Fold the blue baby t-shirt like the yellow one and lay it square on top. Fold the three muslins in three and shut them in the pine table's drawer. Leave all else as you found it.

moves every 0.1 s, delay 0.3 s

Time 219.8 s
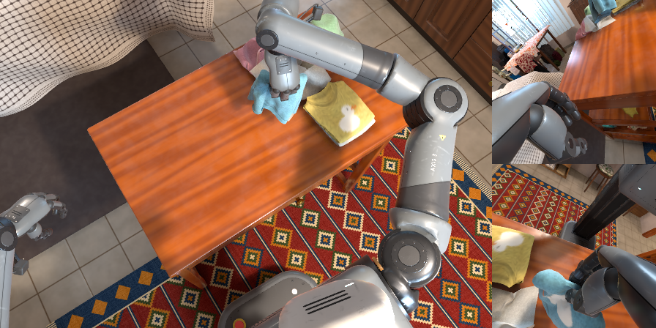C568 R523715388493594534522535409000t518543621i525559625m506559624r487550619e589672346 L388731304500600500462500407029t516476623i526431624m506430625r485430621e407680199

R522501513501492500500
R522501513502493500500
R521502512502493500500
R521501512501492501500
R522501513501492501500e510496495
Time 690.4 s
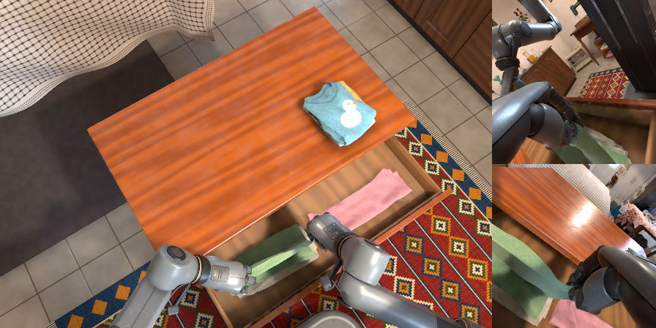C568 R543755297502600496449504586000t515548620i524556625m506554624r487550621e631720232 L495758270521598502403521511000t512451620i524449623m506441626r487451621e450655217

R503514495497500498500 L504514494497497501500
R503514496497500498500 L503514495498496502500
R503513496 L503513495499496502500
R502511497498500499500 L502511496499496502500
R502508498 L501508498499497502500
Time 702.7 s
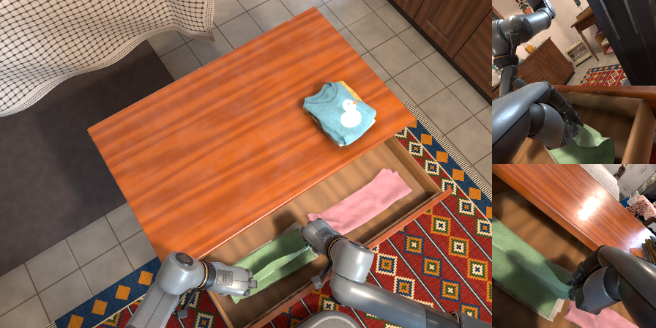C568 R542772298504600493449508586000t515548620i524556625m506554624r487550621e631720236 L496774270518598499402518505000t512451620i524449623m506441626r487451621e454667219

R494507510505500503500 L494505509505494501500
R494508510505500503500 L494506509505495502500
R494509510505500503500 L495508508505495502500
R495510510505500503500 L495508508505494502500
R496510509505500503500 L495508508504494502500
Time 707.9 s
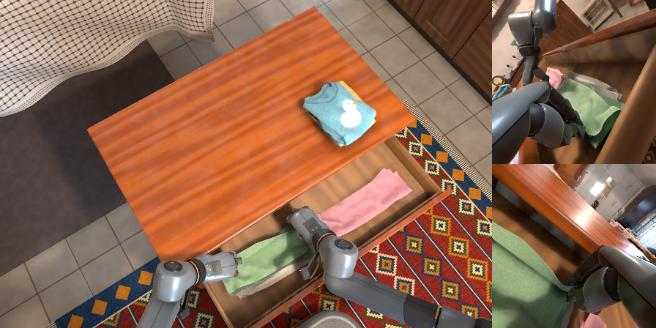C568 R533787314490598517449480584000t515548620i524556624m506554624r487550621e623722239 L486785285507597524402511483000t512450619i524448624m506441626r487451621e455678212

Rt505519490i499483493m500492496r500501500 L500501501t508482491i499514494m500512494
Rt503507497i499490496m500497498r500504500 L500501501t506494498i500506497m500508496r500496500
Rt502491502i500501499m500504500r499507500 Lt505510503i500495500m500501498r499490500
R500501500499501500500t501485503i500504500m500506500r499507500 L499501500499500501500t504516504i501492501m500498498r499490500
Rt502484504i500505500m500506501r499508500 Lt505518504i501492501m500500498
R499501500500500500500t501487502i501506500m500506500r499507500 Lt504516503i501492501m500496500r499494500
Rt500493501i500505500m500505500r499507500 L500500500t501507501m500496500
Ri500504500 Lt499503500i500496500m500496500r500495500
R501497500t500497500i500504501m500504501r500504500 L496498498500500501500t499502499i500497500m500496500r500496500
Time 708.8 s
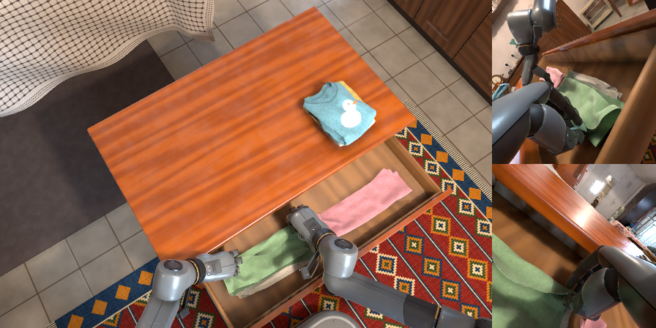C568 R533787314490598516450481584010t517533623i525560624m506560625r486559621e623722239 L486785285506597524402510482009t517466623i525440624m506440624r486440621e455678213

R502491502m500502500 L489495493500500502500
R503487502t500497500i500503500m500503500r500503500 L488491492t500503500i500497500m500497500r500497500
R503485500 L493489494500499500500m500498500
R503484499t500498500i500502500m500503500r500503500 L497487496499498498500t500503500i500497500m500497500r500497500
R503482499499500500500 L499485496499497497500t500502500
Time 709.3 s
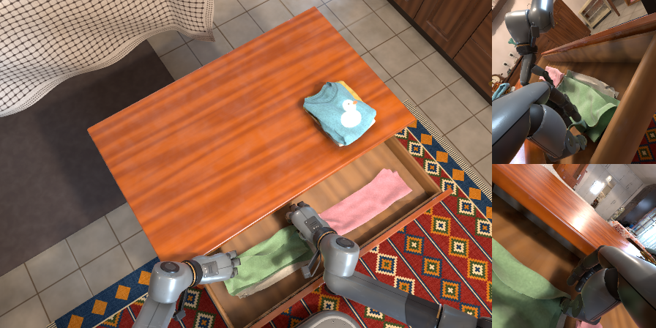C568 R534784315490598516450481584023t517527624i525567625m506566625r486566621e624722240 L483783283504597524402508482022t517473623i525434625m506434625r486434621e453676211

R503482498t500498500i500502500m500502500r500502500 L500484496500496497500t500502500i500498500m500498500r500498500
R504482497499500499500e509497503 L501483495500495497500
R504482497t500498500i500502500m500501500r500501500e509497504 L501483495500495497500t500502500i500499500m500498500r500499500
R504482498499500499500m500501500 L500483496500495497500i500499500m500499500r500499500
R504483497t500498500m500501500r500501500 L500484496500495497500i500499500m500499500r500499500
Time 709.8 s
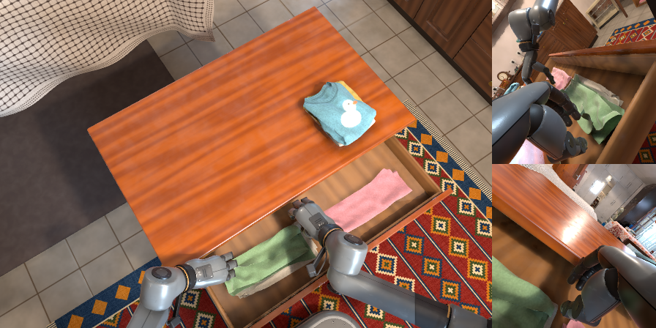C568 R535774314490598515450482584029t517525624i526569625m506570625r485570621e628721239 L482774281506597523403512477028t517476624i526430625m506431625r485430621e449670206

R504483497499500499500i500501500m500501500 L501484495500495497500t500501500i500499500m500499500r500499500
R505483497m500501500r500501500 L501484495499495498500t500501500i500499500r500499500
R506483498499500499500r500501500 L501484496499495498500
R505486498 L501486496500495497500
R504489498 L501488497500495498500
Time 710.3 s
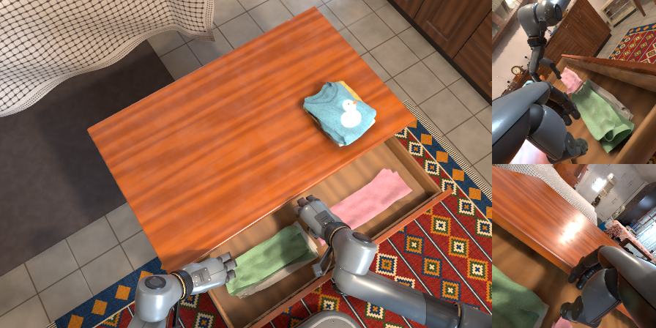C568 R538764312492599514449484585032t517522624i526571625m506571625r485571621e632720240 L482764278509597524407517467032t517477623i526429625m506429625r485429621e445664199

R503491498499500500500t500499500 L501491497500496498500t500501500m500499500
R502494499 L500494498
R502497499 L500497499500499499500
hold
R500501500
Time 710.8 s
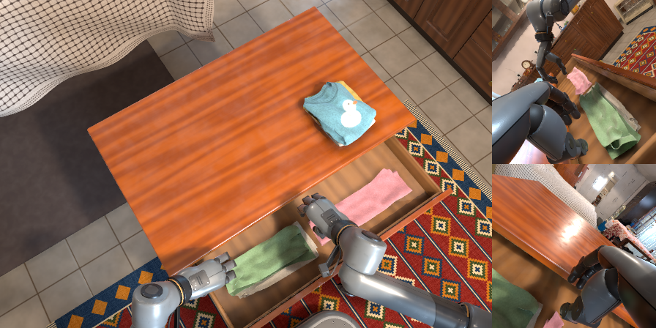C568 R540757311492599512449486585033t517522624i526571625m506572625r485572621e634719240 L483757276511597524411520459033t517478623i526429625m506428625r485428621e443659193

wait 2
L500502500500498500500
L501502500500496500500m500501500
L502502499499495500500
L502503499499493500500t500499500i500501500
L502504499499490500500
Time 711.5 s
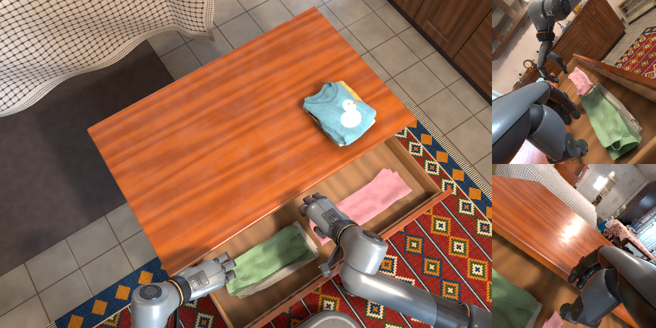C568 R540756311492599512449486585034t517521624i526571625m506572625r485572621e635719240 L482756276511596524412520458034t517478623i526429625m506428625r485428621e443658192

L502505499499488500500r500501500
L503505499499488499500
L504505500499488499500
L503506500499487500500m500501500
L504506500499487500500m500501500
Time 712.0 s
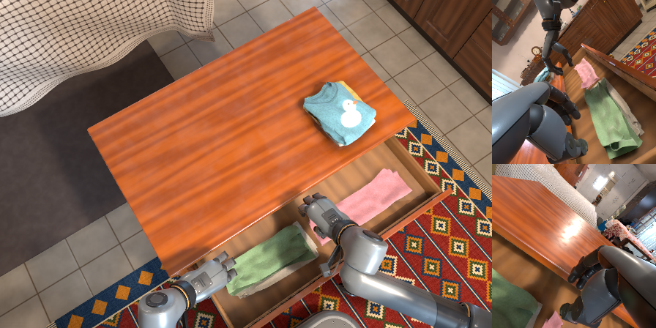C568 R540756311492599512449486585034t517521624i526571625m506572625r485572621e635719240 L483757276507597523420519444032t517478623i526429625m506429625r485428621e443660188

L504506500499487499500t500499500
L503507500499487499500
L503507499499487499500
L504507500499487499500i500501500
L504508500499487499500
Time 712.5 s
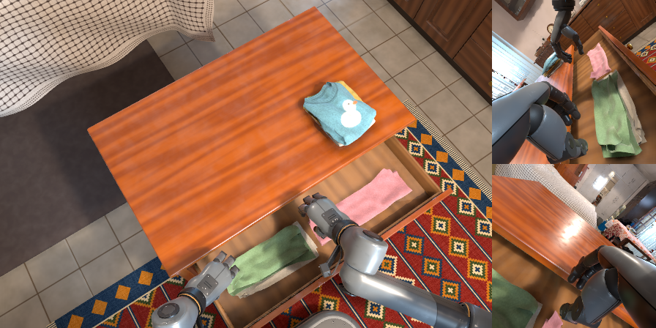C568 R540756311492599512449486585034t517521624i526571625m506572625r485572621e635719240 L485760276503598522436519426031t517478623i526429625m506429625r485429621e444666182

L504508500499487499500
L503508500499487499500
L504508500499487499500
L504509500499487499500
L503509500499487499500
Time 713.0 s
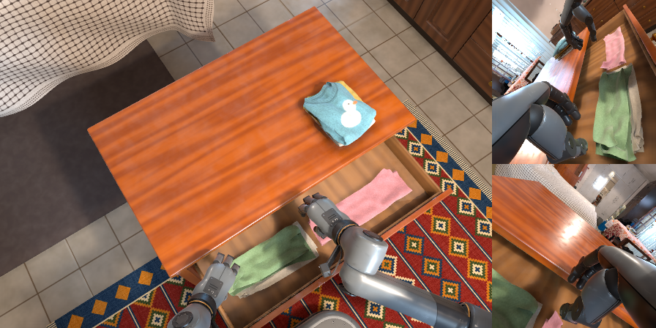C568 R540756311492599512449486585034t517521624i526571625m506572625r485572621e635719240 L487763275500598519457517411030t517477623i526430625m506429625r485429621e447676175

L503510500499487499500
L504510500500487499500
L504510500500487499500
L504511500499487499500
L504512501499487499500
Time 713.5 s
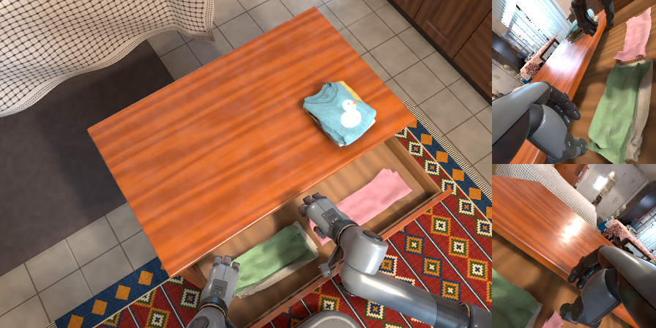C568 R540756311492599512449486585034t517521624i526571625m506572625r485572621e635719240 L489768275498599517481516403030t517477623i526430625m506429625r485429621e453687170

L504512501500487499500
L504511500500487498500
L504511500500488498500
L503510501500490499500
L503508501500492500500
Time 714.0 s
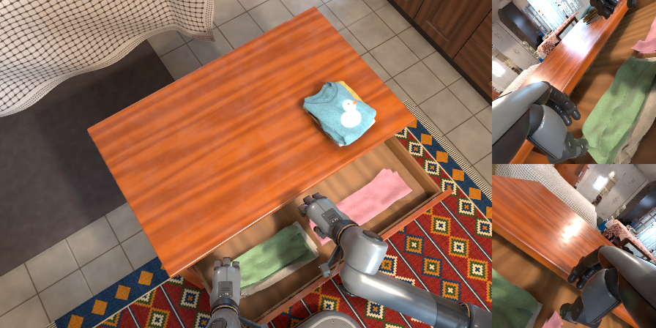C568 R540756311492599512449486585034t517521624i526571625m506572625r485572621e635719240 L491773276496599515506515401030t517477623i526430625m506429625r485429621e462698167

L502507500500494500500
L501505500500496499500
L501503500
hold
hold
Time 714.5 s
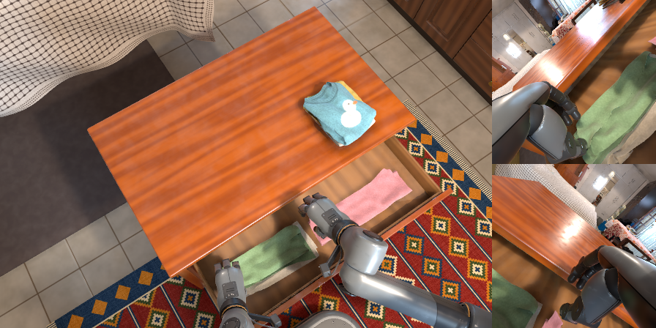C568 R540756311492599512449486585034t517521624i526571625m506572625r485572621e635719240 L492777276496599514524514404030t517477623i526430625m506429625r485429621e470705166

L500502499501499501500
L501504498502499501500
L502505498504499501500
L502505499505499502500
L502507498505499502500
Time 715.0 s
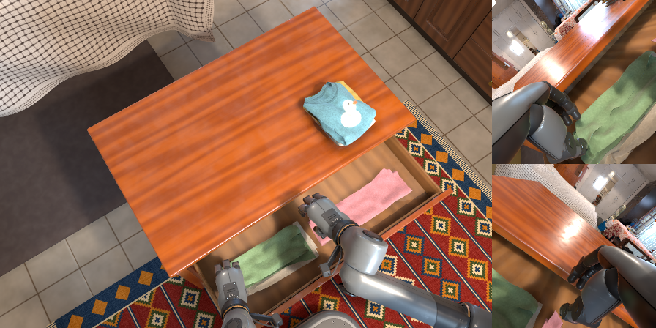C568 R540756311492599512449486585034t517521624i526571625m506572625r485572621e635719240 L492778276496599515526515405030t517477623i526430625m506429625r485429621e471706166

L501508497504499502500
L501507499504499501500
L501507499503499501500
L501507499502499501500e504502499
L501507499502499501500
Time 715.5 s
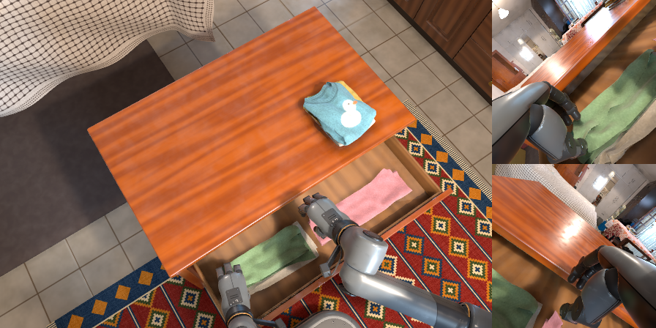C568 R540756311492599512449486585034t517521624i526571625m506572625r485572621e635719240 L493781275492597522528524407030t517477623i526430625m506429625r485429621e477709162

L501507500502499500500
L500507500
L500507500501499500500
L500507500
L500506500501500501500
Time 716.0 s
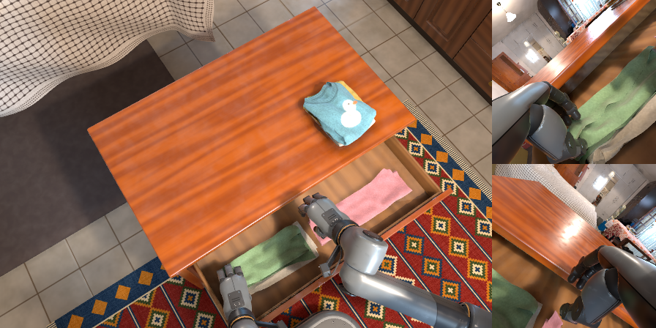C568 R540756311492599512449486585034t517521624i526571625m506572625r485572621e635719240 L493784275491596526529528409030t517477623i526430625m506429625r485429621e481711161

L500505500
hold
hold
L500501501t500498500i500501500m500502500r500502500
L499501502500500499500t500496499i500503499r501507500
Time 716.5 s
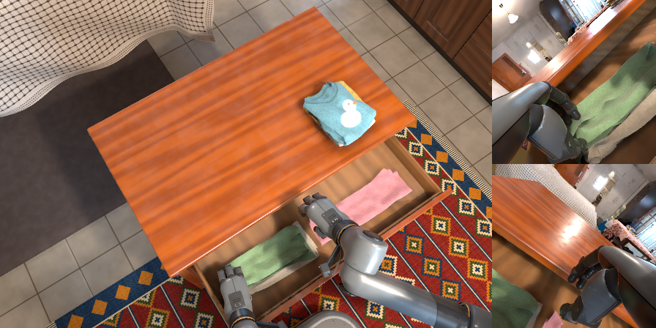C568 R540756311492599512449486585034t517521624i526571625m506572625r485572621e635719240 L493786275490596528529529409030t517477623i526430625m506429625r485429621e483713161

Lt501486497i499509498m500504499
L499502501t500497500i500504500m500504500r500503500
L500502501t500499501m500504500
L500502502t500499500i500500501m500502500r500503500
Lt500502501m500501500r500502500
L499501501t500498500i500502500m500501500r500504500
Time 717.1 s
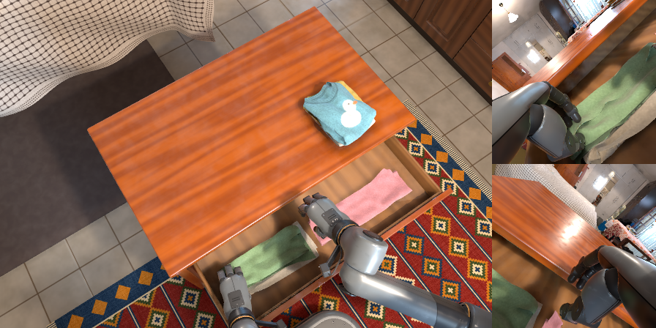C568 R540756311492599512449486585034t517521624i526571625m506572625r485572621e635719240 L493786276491596528530529409016t517468622i525437624m506433624r486435621e483713162

Lt501488497i499507498m500504499r500504500
Lt500497500i500502500m500504500r500501500
L500502500t500494498i500504499m500502499r500503500
Lt501485495i499509497m500505499r500503500
Lt503477490i499514494m500507497r500504500
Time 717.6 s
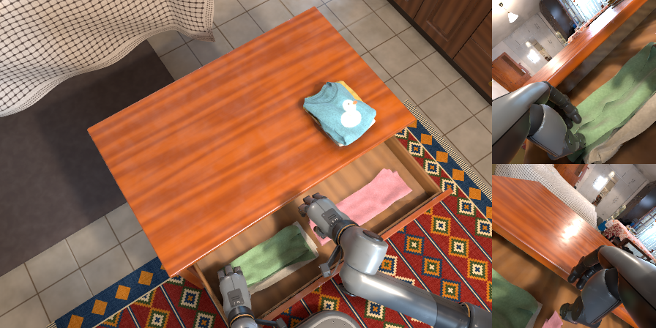C568 R540756311492599512449486585034t517521624i526571625m506572625r485572621e635719240 L493787276491596528530529409012t517467623i525439624m506437624r486439621e483713162

Lt503480491i499512495
L500501501t503483492i499512495m500505498r500502500
Lt503485493i499512496m500504499
Lt503483491i499514494m500506498r500502500
L500502500t503482491i499515494r500502500
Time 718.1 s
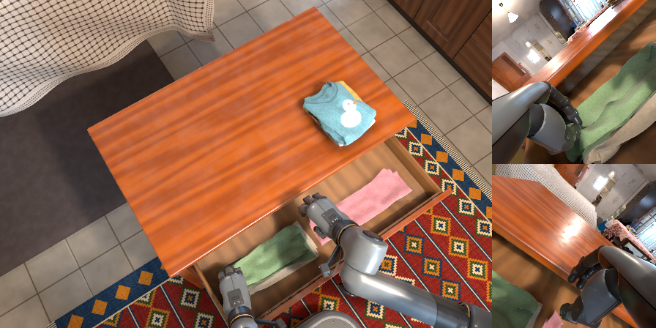C568 R540756311492599512449486585034t517521624i526571625m506572625r485572621e635719240 L493787276491596528530529409000t517454619i524444623m506443622r487443621e483713162

Lt504481491i499516494m500507498r500502500
hold
Lt504480490i499517493m500508497r500502500
Lt504480489i499518492m500509496r500502500
Lt504479489m500509496r500502500
hold
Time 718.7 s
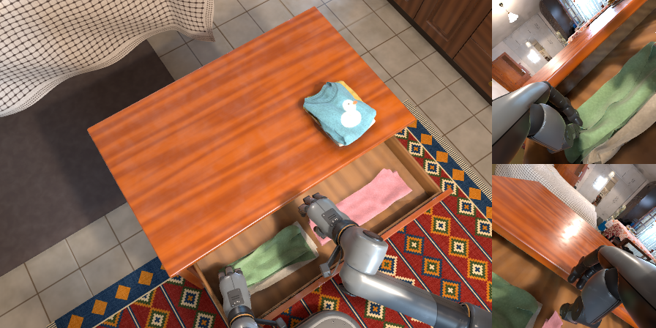C568 R540756311492599512449486585034t517521624i526571625m506572625r485572621e635719240 L493787277491596528530529409000t517453620i524445624m506443623r487446621e483713162

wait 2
L500499500
L500497500499499499500
L500494500498498499500
L499490500498498499500
L500487501498498499500
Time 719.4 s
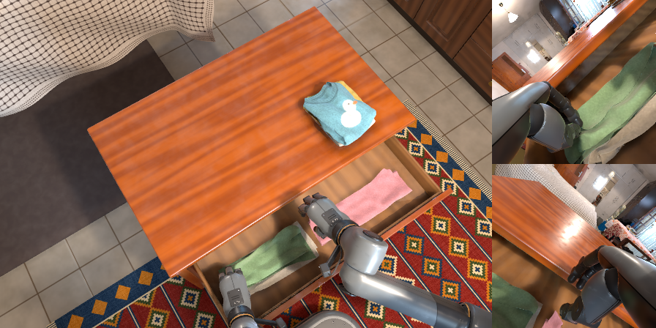C568 R540756311492599512449486585034t517521624i526571625m506572625r485572621e635719240 L493786277491596527530529409000t516453620i524445624m506443624r487449621e483713162

L500486501497497499500
L500487500497497499500
L500489499497498499500
L500492500
L500495500499499500500e494497502
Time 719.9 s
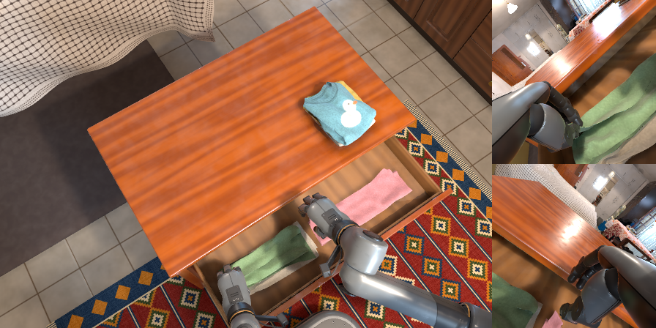C568 R540756311492599512449486585034t517521624i526571625m506572625r485572621e635719240 L492780277492597522535524409000t516453620i524445624m506443624r487449621e480711162

L500498500499499500500
hold
hold
hold
R500503500 L500501501
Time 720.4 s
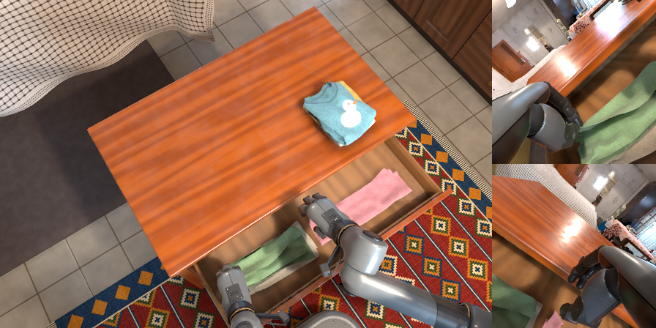C568 R540756311492599512449486585034t517521624i526571625m506572625r485572621e635719240 L493776276493598519537521409000t516453620i524445624m506443624r487449621e478710163

R500505499 L499500501500499500500
R499507498501499500500 L498498502500498499500
R498510496t500501500 L497497504
R498513496501498501500 L497495505500498498500
R498514495502498501500r500499500 L496495505499497498500
R498515495502498501500 L496494506499497498500m500509496
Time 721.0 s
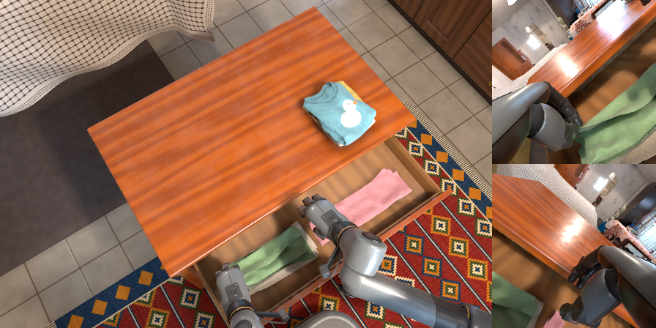C568 R540758310492599513448485584034t517521624i526571625m506572625r485572621e635719239 L492775277493598519538520410000t516453620i524445624m506443624r487449621e478710163

R498516494501498501500i500499500m500499500 L496493506500497498500
R498516494501498501500 L495493506500497498500
R497516495502498501500t500501500 L495494506500497498500r500501500
R497516495502498501500 L496494506500497498500
R498515495502498501500 L496494506500497498500
